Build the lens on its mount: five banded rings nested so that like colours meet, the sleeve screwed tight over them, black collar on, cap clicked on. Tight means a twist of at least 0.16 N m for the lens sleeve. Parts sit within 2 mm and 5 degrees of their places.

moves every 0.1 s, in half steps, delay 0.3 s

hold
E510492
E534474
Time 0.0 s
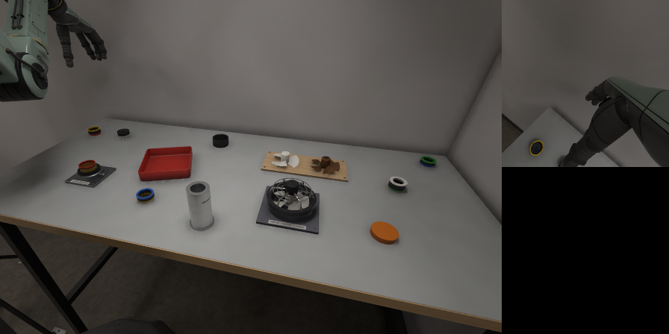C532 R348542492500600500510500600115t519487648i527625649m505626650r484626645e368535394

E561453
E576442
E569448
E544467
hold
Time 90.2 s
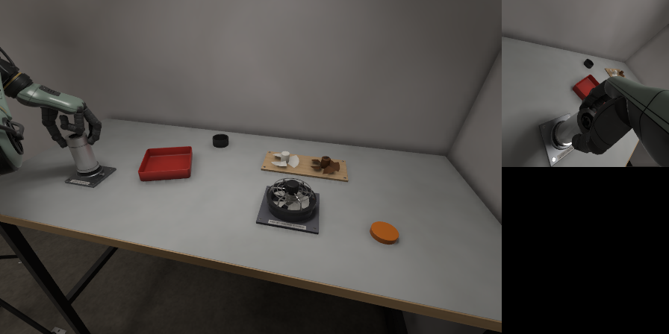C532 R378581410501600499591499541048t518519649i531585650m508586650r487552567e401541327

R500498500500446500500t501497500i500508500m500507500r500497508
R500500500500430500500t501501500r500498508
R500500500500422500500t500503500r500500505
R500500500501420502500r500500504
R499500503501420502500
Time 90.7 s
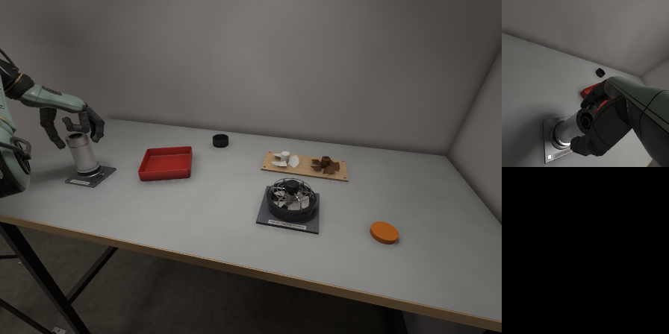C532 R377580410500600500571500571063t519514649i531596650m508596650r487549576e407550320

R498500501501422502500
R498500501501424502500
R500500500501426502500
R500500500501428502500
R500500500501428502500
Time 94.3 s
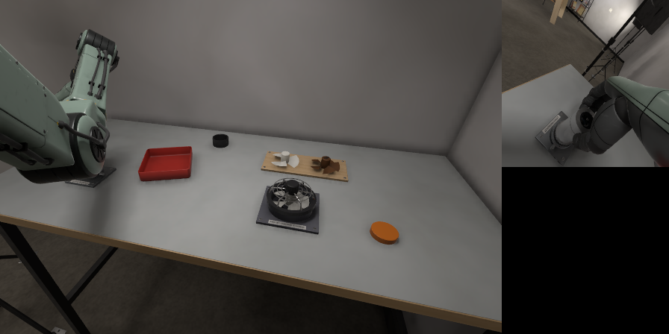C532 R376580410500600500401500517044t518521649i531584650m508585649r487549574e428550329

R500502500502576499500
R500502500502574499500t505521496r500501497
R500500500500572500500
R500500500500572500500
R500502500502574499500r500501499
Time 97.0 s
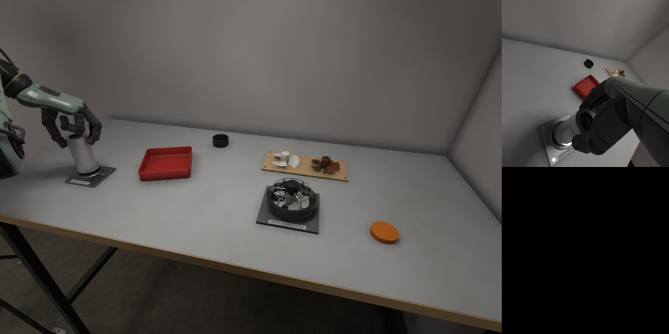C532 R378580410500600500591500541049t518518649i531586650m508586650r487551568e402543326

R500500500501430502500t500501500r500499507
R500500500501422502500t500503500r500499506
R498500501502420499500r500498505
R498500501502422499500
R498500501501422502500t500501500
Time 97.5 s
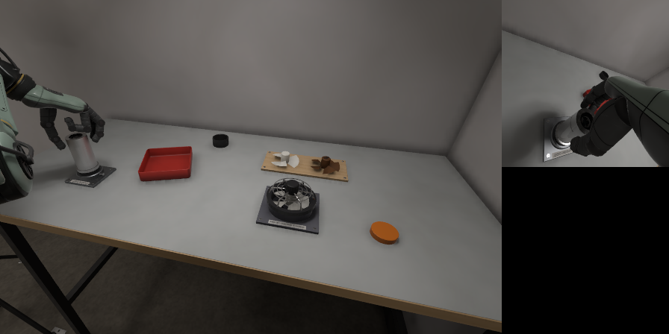C532 R378580410500600499570501571063t519514649i531595650m508595650r487550575e408550320

R500500500501424502500
R500500500501426502500
R498500501499426503500
R498500501499428503500
R500500500499428503500
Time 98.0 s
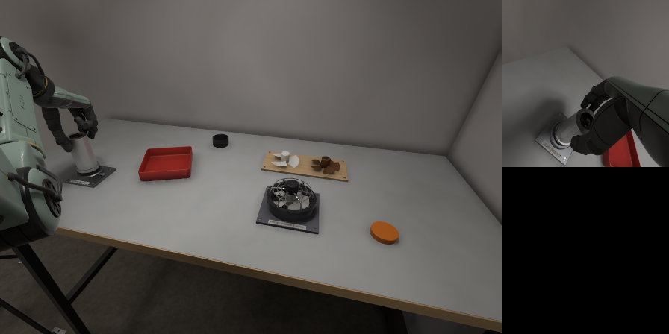C532 R377580410501600500495500600060t520516649i531595650m508596650r487548579e422559312

R499500498499428503500
R499500498501428502500
R500500500499426503500
R500500500498424501500
R500500500498422501500
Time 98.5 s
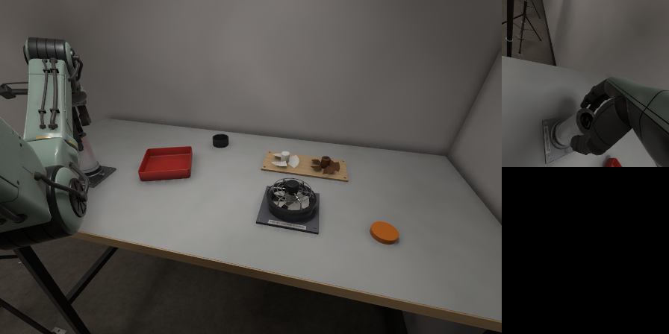C532 R376580410501600500437500578060t520516649i531595650m508596650r487548579e427558316

R499500498498420501500
R501498497498420501500
R501498497498418501500
R501498497497420499500
R501498497497428499500
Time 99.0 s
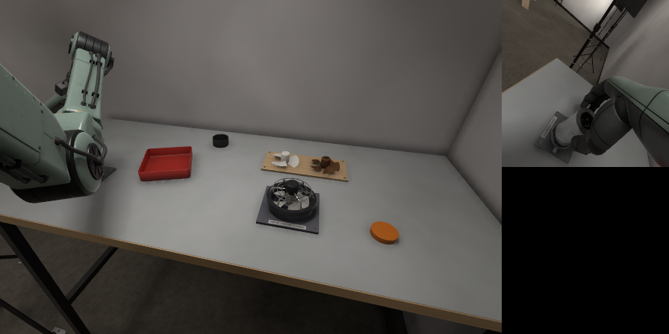C532 R376581409500600501400500507060t520516649i531596650m508596650r487548579e427546334

R501498497498446501500
R501496497498472501500
hold
hold
hold
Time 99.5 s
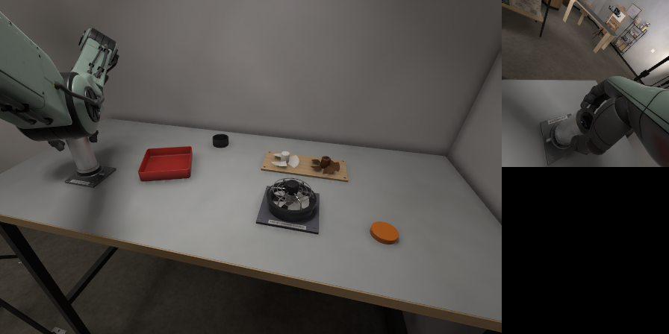C532 R376581409499600501414500448060t520516649i531596650m508596650r487548579e423533346

R498500501499502498500t500503500i499497500m500497500
Rt500506500i499493500m500494500
R500500500500502500500t500509500i500490500m500491500
Rt500499500i500489500m500489500
Rt500498500i500489500m500489500
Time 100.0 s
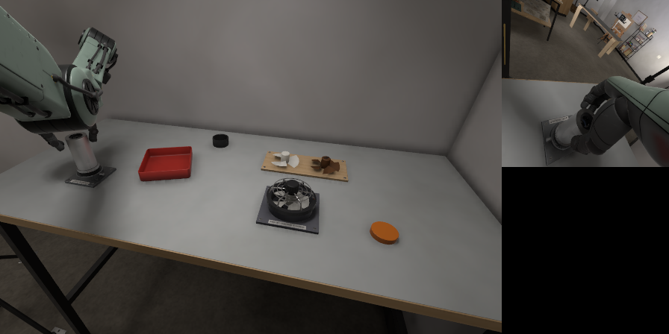C532 R376580409500600500416500446059t520517649i531595650m508595650r487548579e422531348

R497500499500504500500t500503499i500499499m500500499
R500500500500526500500t501514498i499498498m500500498r500501498
R503500503500550500500t502523497i499496498m500497498r500500496
R502500499500568500500t502523497i499493499m500493498
R499500498500580500500i499491499m500491498r500500496
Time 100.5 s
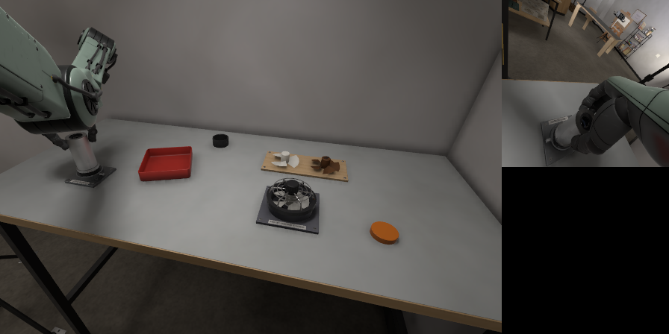C532 R376580409500600500414500450048t519517649i531584650m508584650r487548579e423534346

R497500499500582500500i499489498r500500497
R498500501502582499500t504520496r500500497
R498502501502582499500i499491498r500501497
R500500500501578502500
R500500500500576500500r500501497
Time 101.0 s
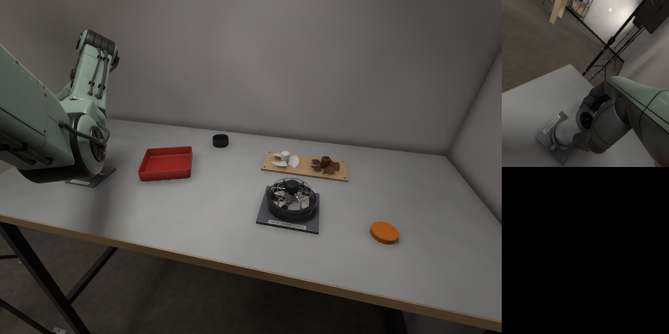C532 R376580409500600499400500509045t518521649i531585650m508585649r487548574e428547333

R500502500502574499500
R498500501502574499500r500501497
R498500501502574499500
R498500501501572497500
R500500500499572498500r500502499
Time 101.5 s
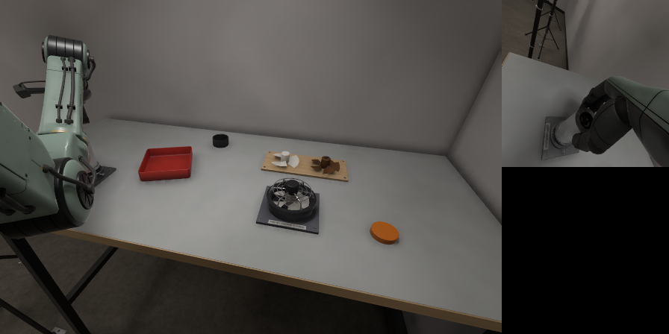C532 R377581410500600500433500574045t519521649i531585650m508585649r487550570e427557317

R500500500500574500500
R500500500501576497500
R500500500501578497500
R500500500499580498500
R500500500499580498500
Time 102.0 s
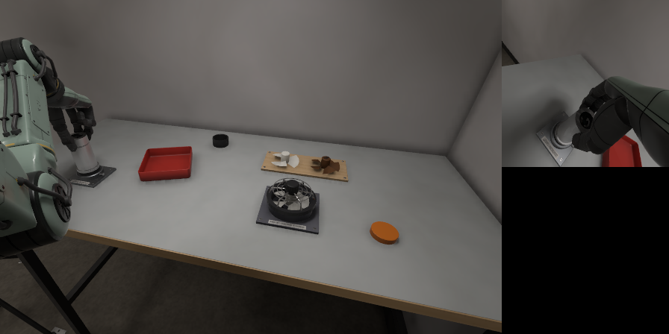C532 R377581410499600500497500600045t519521649i531585650m508585649r487552567e421559311

R500500500499582498500
R500500500499580498500
R500500500499572498500
R500500500499556498500
R501500502499530498500
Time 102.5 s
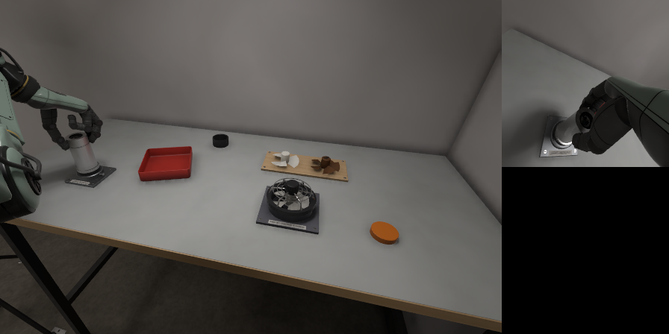C532 R378581410499600500567500574045t519521649i531585650m508585649r487552567e409551318

Rt505521496
hold
hold
R501500502t502513498i499494499m500495498
R501500502498502501500t500502500i500499500m500499500
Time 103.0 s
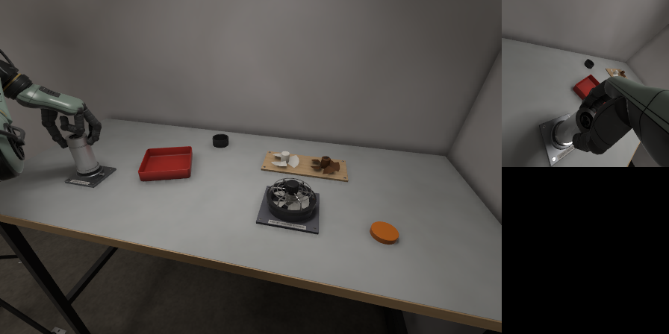C532 R378581409500600500591500541045t519521649i531585650m508585649r487552567e402543326

Rt499500500i500501500m500501500
Rt500499500
Ri500501500m500501500
Rt501500500i500501500m500501500
Rt500497500i500504500m500505500
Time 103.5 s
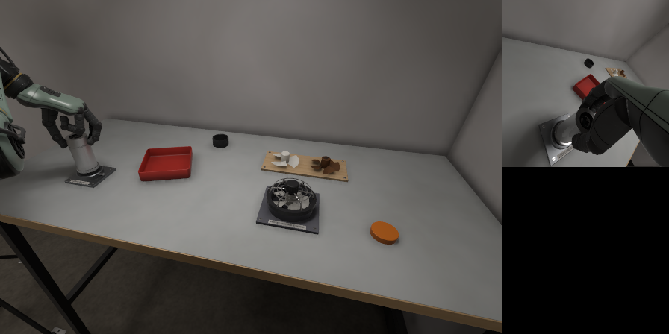C532 R378581409500600500591500541047t519519649i531585650m508585650r487552567e402543326

R500500500500494500500t501494500i500509500m500509500r500498505
R500500500500470500500r500498506
R500500500500446500500t501499500r500499506
R500500500501430502500t500502500r500499506
R500500500501422502500t500503500r500499506
R498500501502420499500r500498505
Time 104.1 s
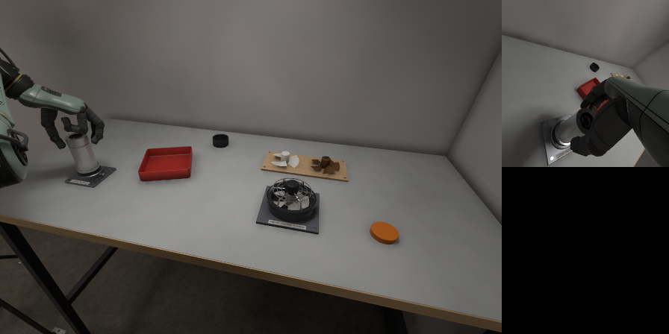C532 R378581410500600499584500555063t519513649i531595650m508595650r487550572e403545324

R499500503502422499500
R498500501501422502500t500501500
R500500500501424502500
R500500500501426502500
R500500500499426503500
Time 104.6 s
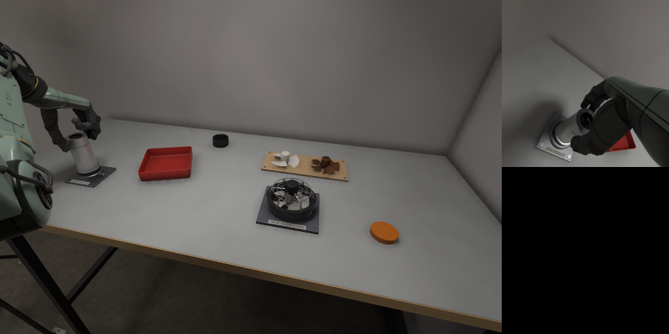C532 R377581410501600500524500597060t520516649i531595650m508595650r487548579e415556314

R498500501499428503500
R498500501501428502500
R499500498499428503500
R499500498499428503500
R500500500499426503500
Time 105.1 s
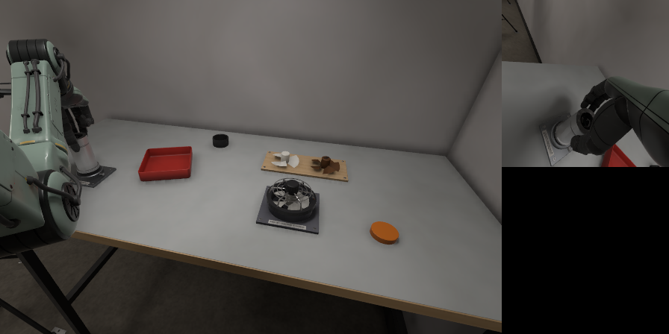C532 R376581410501600500455500589060t520516649i531595650m508595650r487548579e425559313

R500500500498424501500
R500498500498422501500
R501500497498420501500
R501500497498420501500
R501498497497418499500
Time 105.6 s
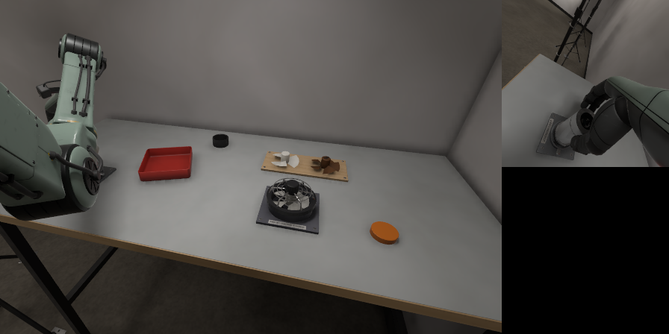C532 R376581410501600501405500530060t520516649i531595650m508595650r487548579e428552327

R501498497497420499500
R501498497498428501500
R501496497498446501500
R501496497497472499500
hold
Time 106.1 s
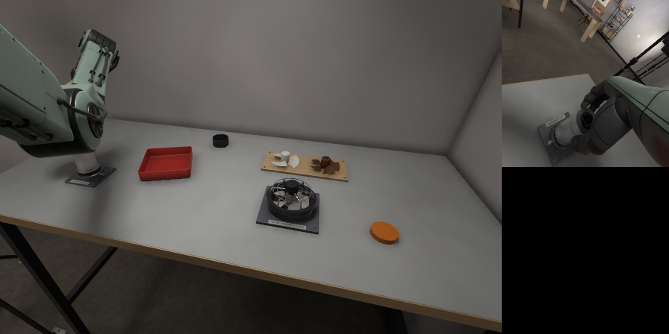C532 R376581409500600501408500462060t520516649i531595650m508595650r487548579e425539341

hold
hold
R498500501500502500500t500503500i500497500m500497500
R498500501500504500500t500506500i500494500m500494500
R500500500t500509500i500491500m500491500
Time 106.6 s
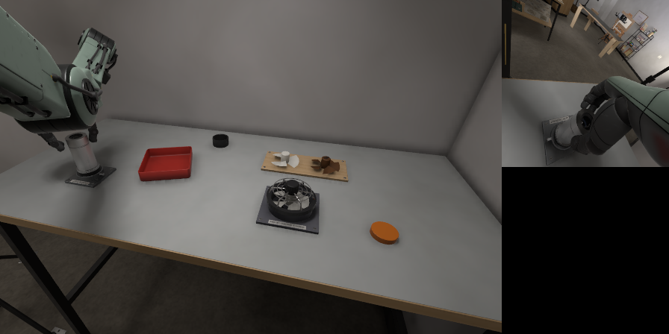C532 R376581409500600500416500445060t520516649i531595650m508595650r487548579e422531347

Rt500499500i500489500m500490500
Rt500498500i500489500m500489500
R499500498500504500500t500503500i499500500m500501500
R500500500500526500500t501516498i499499499m500499499r500501498
R502500504500550500500t502526495i499496498m499496497r500500496
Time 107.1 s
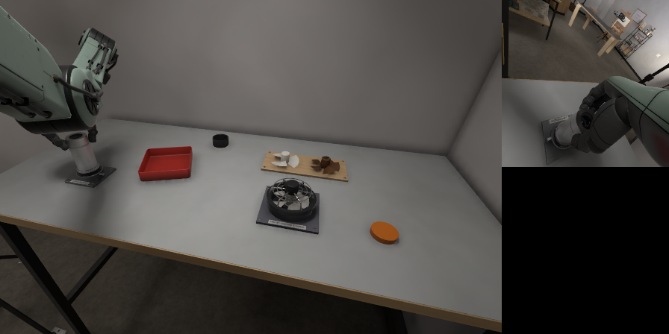C532 R376581409500600500415500447048t519518649i531585650m508585650r487548579e422532347

R501500502500568500500t503528494i499491497m499491496
R499500498500578500500i499489498r500500497
R497500499501582502500t502526494i498486497m500487496r500500497
R498500501503584501500t503526495m500488497r500500497
R498498501502582499500r500501497
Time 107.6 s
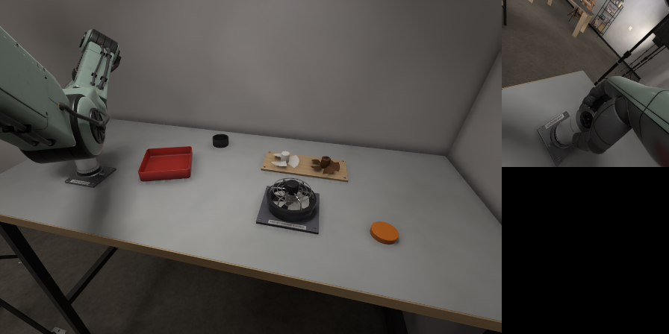C532 R377581409501600500401500486044t519522648i531586650m508585649r487548576e426541340

R498498501500578500500i499487497r500501497
R498500501500576500500
R500500500502574499500t504528494r500501497
R500500500502572499500
R500500500502572499500
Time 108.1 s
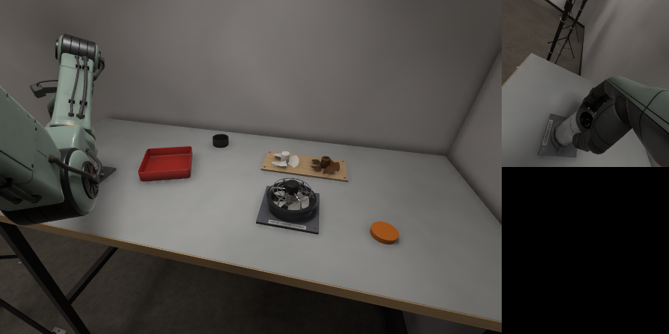C532 R377581410500600499424501564044t518521649i531585650m508584649r487549571e428556319

R500500500502572499500r500502498
R500500500502574499500
R500500500499576498500
R500500500499576498500
R500500500501576497500
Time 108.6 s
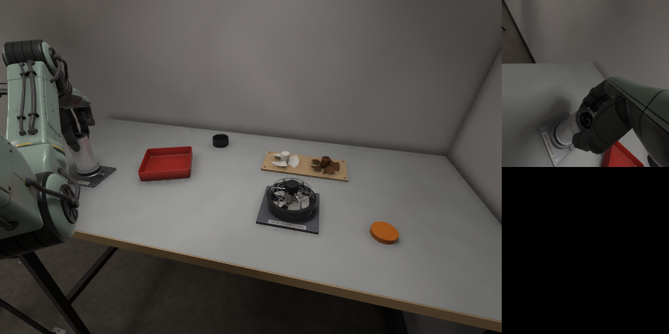C532 R377581410499600500483500599044t519521649i531585650m508584649r487552567e423559311

R500500500501578497500
R500500500499580498500
R500500500499582498500
R502500499499580498500
R502500499499574498500
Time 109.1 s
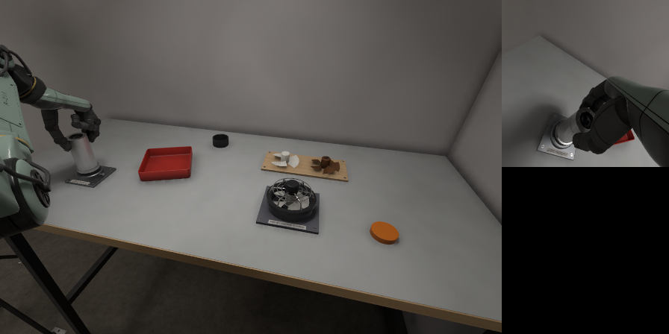C532 R377581410499600500547500588044t518522649i531585650m508584649r487552567e414555314

R502498499499558498500t509527494
R502498499499530498500t512527495
Rt515527495m499488496
hold
Rt517527495i497487497
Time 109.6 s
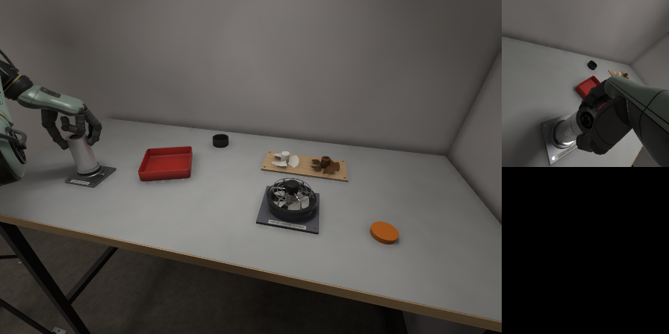C532 R378581409500600500590500544043t511523648i532584650m508585650r487552567e403544325

Rt510516498i498492499m500493498
Rt501503500i500499500m500499500
R501498502500502500500t499500500i500501500m500501500
R501498502t499500500
Rt501500500i500501500m500501500
Rt501500500i500501500m500501500
Rt501497500i500504500m500504500
Rt505494500i499509500m500509500r500498505
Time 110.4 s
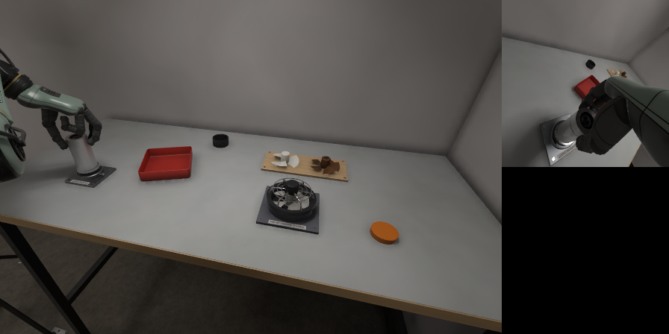C532 R378581410500600500590500543046t510520648i533586650m507586650r487552567e402543325

R500498500t508491500i499511500m501511500r500498506
R500494500t506491500i499512500m501512500r500499506
R502488499500496500500t504491500i499511500m500511500r500499507
R502482499500488500500i499509500m500509500r500499506
R502476499500478500500r500498505
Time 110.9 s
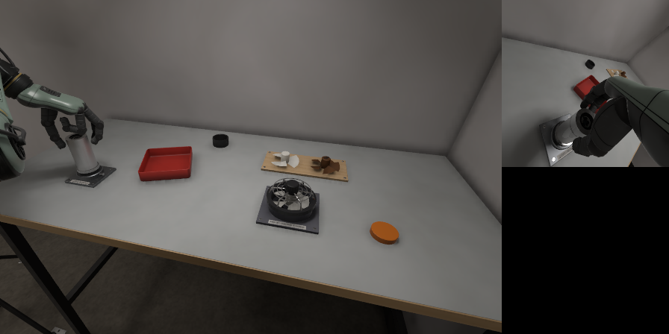C532 R378580410500600500590500543065t517513648i532596650m508596650r487550572e402543326

R503466501500470500500
R507464506500472500500
R516468513503486501500
R526476522505504502500
R537484532505522502500
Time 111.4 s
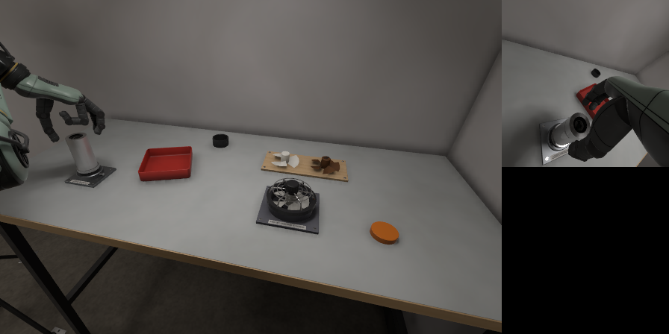C532 R379572410500600500580500560082t519505648i531607650m508607650r487548579e404546324

R544488538505532502500
R548488539508534503500
R549488540510534503500
R553490539508536503500
R555492538508536503500
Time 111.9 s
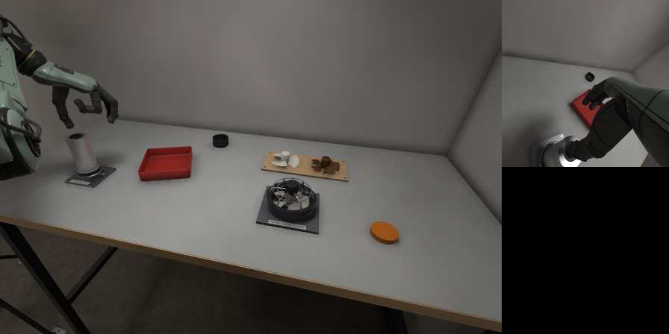C532 R387568418498600505588499547083t519505648i531607650m508607650r487548579e406543329

R559496538508534503500
R567500542508528503500
R577502544512516502500
R587506544513506501500
R593510542513500501500
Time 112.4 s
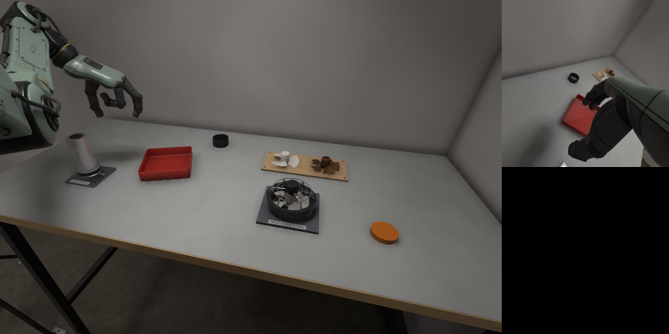C532 R403566430498599513599500515083t519505648i531607650m508607650r487548579e410536338

R594514539513496501500
R594518539515494500500
R595522537515496500500
R595526532516496502500
R596528530516490502500
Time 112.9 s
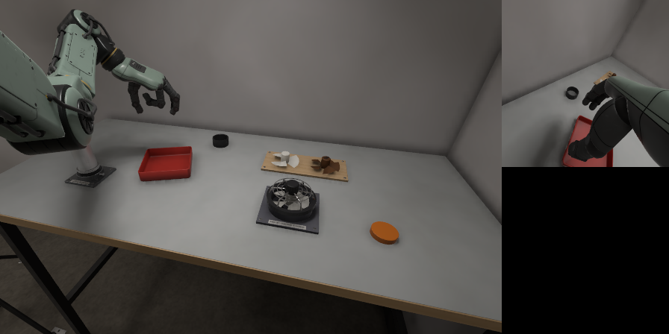C532 R430569444496597526599500512083t519505648i531607650m508607650r487548579e424539341

R595534526514480503500
R593538520514472503500
R589542516514468503500
R580544510512466504500
R568542507512466504500
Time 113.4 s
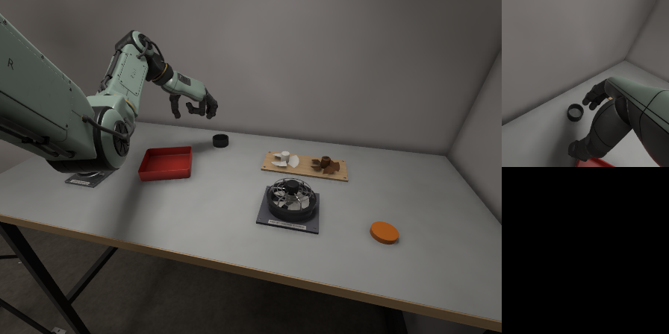C532 R456578452489593536596501526083t519505648i531607650m508607650r487548579e440546336

R554540506512468502500
R546538507510476503500
R535538507507484501500
R521532509504492500500
R507526508
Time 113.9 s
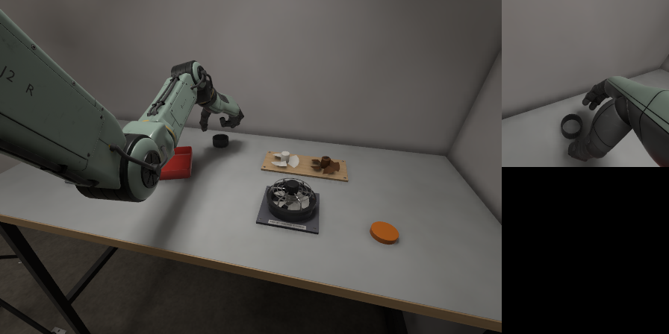C532 R473589455476589539586501552083t519505648i531607650m508607650r487548579e450551329

R500516506
R499510503
hold
hold
R491514510t500503500i500499500m500499500
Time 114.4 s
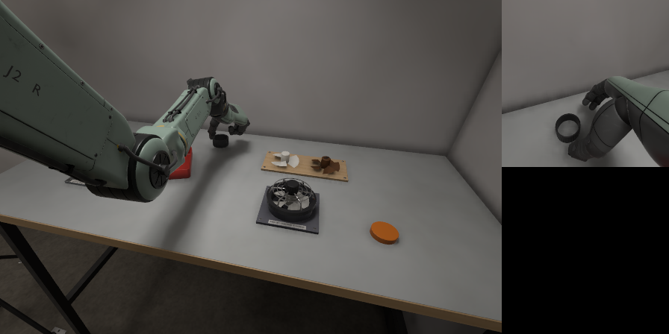C532 R477596457473588540583500556083t519505648i531607650m508607650r487548579e454551329

R485528521t500507500i500495500m500495500
R484532524t500507500
R485528521t500506500i500495500m500495500
R488526518t500505500i500495500m500495500
R489520515t500505500i500495500m500495500
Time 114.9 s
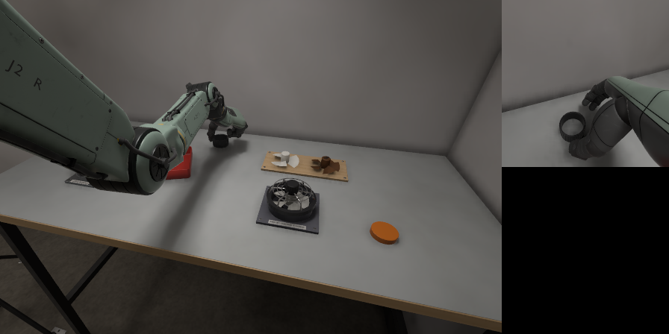C532 R474600460473588540583500556075t519509648i531604650m508604650r487548579e454549331

R493512509i500495500m500495500
Rt500504500i500495500m500495500
Rt500504500i500495500m500495500
Ri500495500m500495500
Rt500499500i500495500m500495500
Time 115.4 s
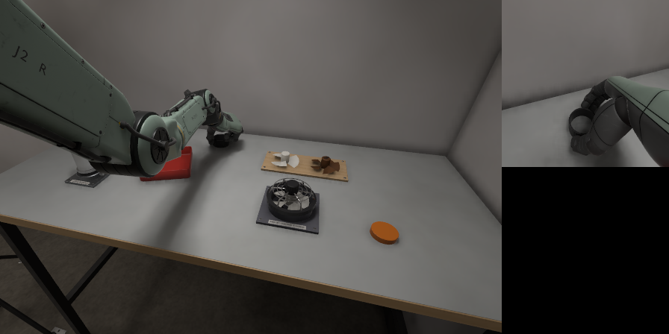C532 R472606464473588540583500556061t519517648i531596650m508596650r487548579e453545337

Rt500502500i500499500m500499500
Rt500508499i500498499m500498499r500501498
Rt501514499i500497500m500497499r500500496
R499496498t501514499i499495500m500495499
R497474497500496500500t501513499i499493500m500493499r500500496
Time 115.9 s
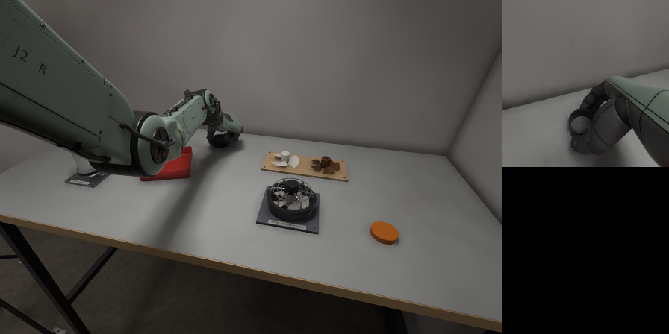C532 R472606464473588540583500556056t519517648i531592650m508592650r487548579e453545337

R491452493500494500500i499492499r500500497
R474446478500492500500m500492498r500500497
R451452464500490500500t501513498m500493498r500501497
R433452454500488500500
R425452449498488501500r500501497
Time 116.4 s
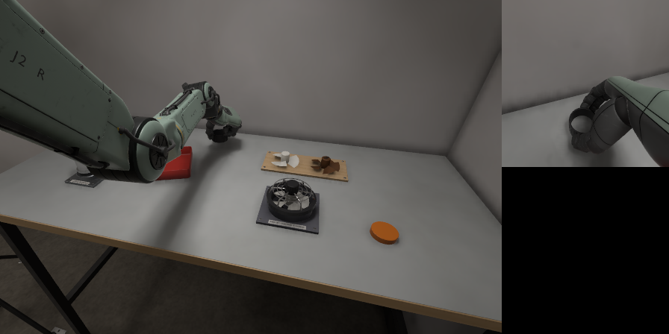C532 R470598463472588539581500558053t520520649i530592650m508592650r487548573e452547335

R422454446498488501500
R421456444498488501500r500501497
R420456442498484501500
R421456444499482503500
R421456444499482503500r500502499
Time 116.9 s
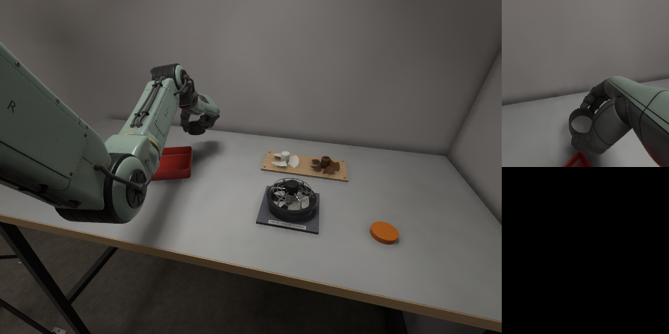C532 R451585449469588536575499566053t520520649i530591650m508591650r487550569e446556323

R419458445498482501500
R418460443498482501500
R417464441498482501500
R415472440498482501500
R413478441499482503500
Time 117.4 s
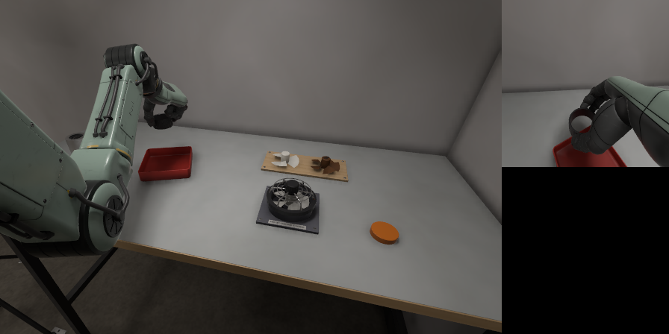C532 R429573433464588531564499577053t520520649i530591650m508591650r487552567e441561312

R413484441499484503500
R415490440498484501500
R418496443498486501500
R427502448498488501500
R445504462498490501500
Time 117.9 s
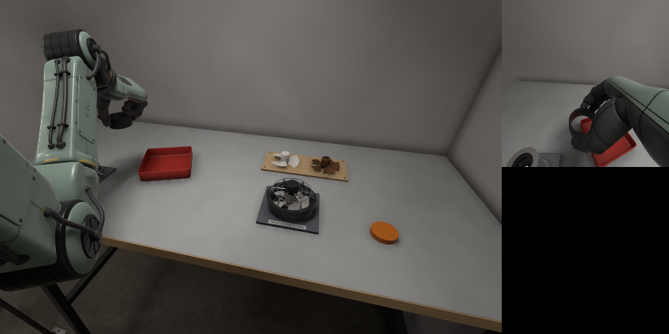C532 R403566414459588524550500587053t520520649i530591650m508591650r487552567e434564302

R467504477500492500500
R482502488
R489502494
R494500496499498503500
hold
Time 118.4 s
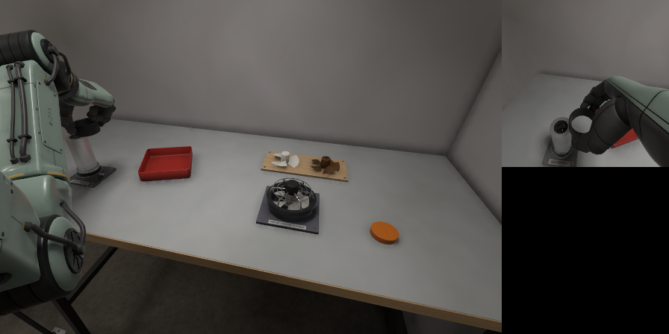C532 R390566405458588521543499590053t520520649i530591650m508591650r487552567e432566298

hold
hold
R482504508
R464508517
R456508520
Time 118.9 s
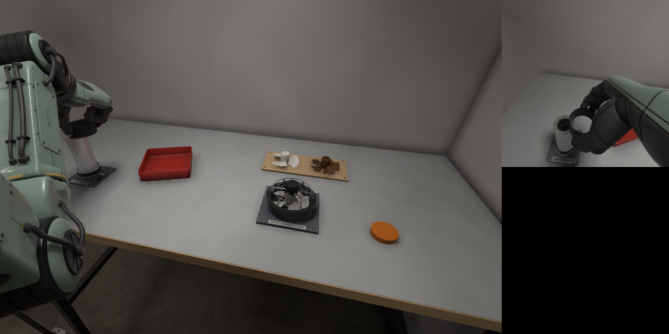C532 R389566404456588520542500591053t520520649i530591650m508591650r487552567e432566297

R460508519
R472512511
R485514506
R494514502
R498514501
